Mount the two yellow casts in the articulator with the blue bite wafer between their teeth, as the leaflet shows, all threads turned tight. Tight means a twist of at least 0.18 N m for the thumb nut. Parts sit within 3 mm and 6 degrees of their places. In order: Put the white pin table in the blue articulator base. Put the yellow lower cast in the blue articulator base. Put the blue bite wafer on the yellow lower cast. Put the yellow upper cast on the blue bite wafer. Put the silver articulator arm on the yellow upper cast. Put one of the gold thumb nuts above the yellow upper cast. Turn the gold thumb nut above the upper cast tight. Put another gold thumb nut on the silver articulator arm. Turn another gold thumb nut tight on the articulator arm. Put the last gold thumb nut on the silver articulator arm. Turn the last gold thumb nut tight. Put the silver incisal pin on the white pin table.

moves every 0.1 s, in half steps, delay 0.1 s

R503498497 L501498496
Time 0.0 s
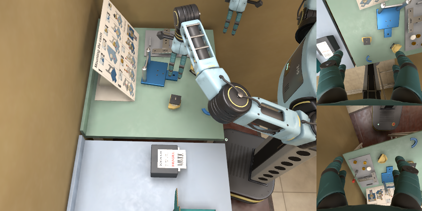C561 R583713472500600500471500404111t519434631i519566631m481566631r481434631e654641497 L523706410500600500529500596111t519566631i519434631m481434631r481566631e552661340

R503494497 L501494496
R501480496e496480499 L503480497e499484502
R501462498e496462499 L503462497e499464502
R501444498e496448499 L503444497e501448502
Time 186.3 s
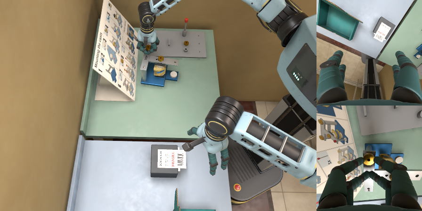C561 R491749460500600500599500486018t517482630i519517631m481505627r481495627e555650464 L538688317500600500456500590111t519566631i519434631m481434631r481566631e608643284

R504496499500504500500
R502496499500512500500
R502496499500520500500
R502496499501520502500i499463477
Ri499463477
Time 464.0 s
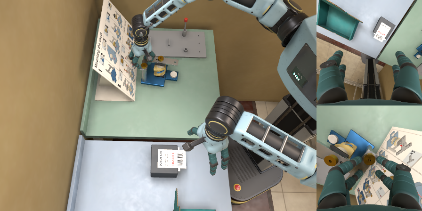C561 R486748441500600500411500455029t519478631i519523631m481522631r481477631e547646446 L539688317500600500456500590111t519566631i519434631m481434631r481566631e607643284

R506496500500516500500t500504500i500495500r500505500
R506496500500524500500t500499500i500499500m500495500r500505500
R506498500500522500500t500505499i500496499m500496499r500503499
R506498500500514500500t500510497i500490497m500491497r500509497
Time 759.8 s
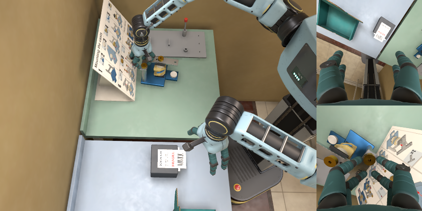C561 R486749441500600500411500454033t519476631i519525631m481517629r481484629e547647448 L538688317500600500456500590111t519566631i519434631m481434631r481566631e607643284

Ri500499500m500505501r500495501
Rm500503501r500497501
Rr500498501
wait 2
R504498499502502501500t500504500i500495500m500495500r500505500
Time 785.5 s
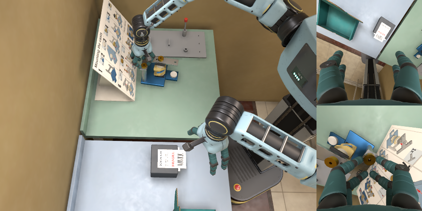C561 R486749441500600500410500456029t519478631i519524631m481510628r481488628e547647448 L539688317500600500456500590111t519566631i519434631m481434631r481566631e607643284

Rt500499500i500501500m500512503r500490503
Ri500499500m500508502r500493502
hold
hold
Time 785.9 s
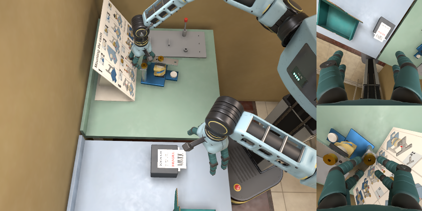C561 R485749441500600500412500452032t519476631i519524631m481522631r481478631e547647448 L539688317500600500456500590111t519566631i519434631m481434631r481566631e607643284

R504496499500502500500t500505500i500495500m500496500r500504500
R504496499500506500500i500495500
R506496500500516500500t500505500i500495500
R508496500499524502500t500505500i500495500m500496500r500504500
R508496500499522502500t500499500i500500499m500496500r500504500
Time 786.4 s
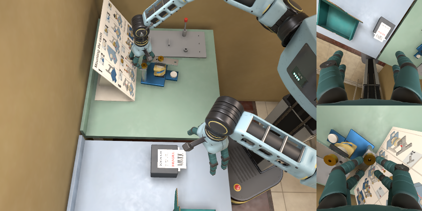C561 R486748441500600500410500457024t519481631i519521631m481519631r481481631e547647448 L538688317500600500456500590111t519566631i519434631m481434631r481566631e607643284

R506498500502514501500t500501499i500498499m500501500r500501500
Rt500505498i500491497m500495498r500505498
Rt500509497i500485495m500490496r500510496
Rt500511496i500482494m500486494r500514494
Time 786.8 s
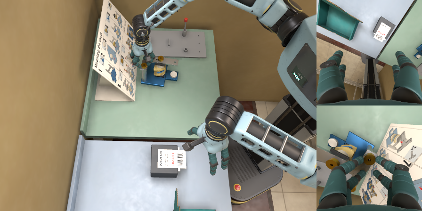C561 R486748441500600500407500464021t519482631i519520631m481516630r481485630e547646447 L539688317500600500456500590111t519566631i519434631m481434631r481566631e607643284

hold
Rt500511496m500493497r500507497
Rm500496499
Rr500504499
Rt500508498i500487496m500497499r500503499
R504496499500498500500t500503500i500496499m500499500r500501500
R502496499500496500500t500499500i500501500m500501500r500499500
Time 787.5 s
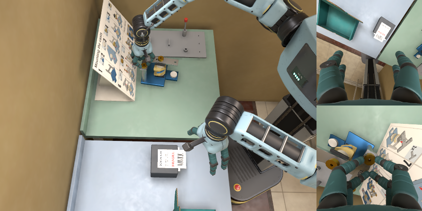C561 R486749441500600501407500464020t519483630i519519631m481507627r481494627e547646447 L539688317500600500456500590111t519566631i519434631m481434631r481566631e607643284

R502498499500488500500t500497500i500503500m500503500r500497500
R501498498500482500500t500495500i500504500m500505500r500495500
R501498498500480500500
R501498498499482502500t500498500m500506501r500494501
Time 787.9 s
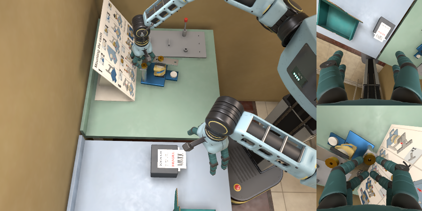C561 R486748441500600501409500458027t519479631i519522631m481510627r481490627e547647447 L539688317500600500456500590111t519566631i519434631m481434631r481566631e607643284

Rt500499500m500508502r500491502
R502496499500494500500m500509503r500490503
R504496499t500499500m500509503r500491503
Rr500494502
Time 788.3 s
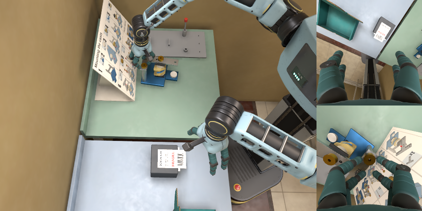C561 R485748441500600500412500452030t519477631i519524631m481518629r481482629e547647447 L539688317500600500456500590111t519566631i519434631m481434631r481566631e607643284

Rm500504501r500496501
hold
hold
R504498499499504502500t500504500i500495500m500496500r500504500
R504500499499508502500
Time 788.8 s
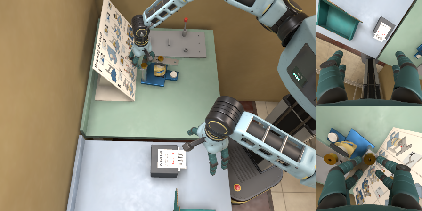C561 R486748441500600500412500452030t519477631i519523631m481522631r481477631e547647448 L539688317500600500456500590111t519566631i519434631m481434631r481566631e607643284

R506500500500516500500t500504500i500495500
R506498500500524500500t500504500i500499500m500496500r500504500
R506498500500522500500t500505500m500496500r500504500
R506498500500514500500t500499500r500504500
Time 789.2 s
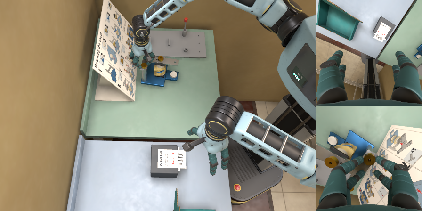C561 R486749441500600500407500462023t519481631i519521631m481517631r481482631e547646447 L539688317500600500456500590111t519566631i519434631m481434631r481566631e607643284

Rt500502499i500494498m500497499r500503499
Rt500506498i500487496m500492497r500508497
Rt500511496i500482493m500487494r500513494
Rt500507497i500488496m500493497r500507497
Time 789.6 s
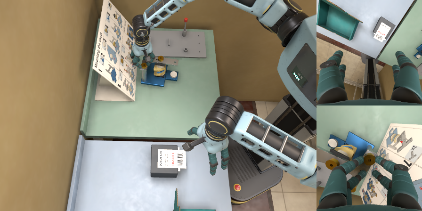C561 R486749441500600500406500465020t519482631i519519631m481510628r481489628e547646447 L538688317500600500456500590111t519566631i519434631m481434631r481566631e607643284

Rt500505498i500491497m500499500r500501500
Rm500503502r500497502
hold
Rt500504499i500493498m500501500r500499500
R504496499500498500500t500501499i500498499m500499499r500501499
R502496499500496500500t500499500i500501500m500500499r500500499
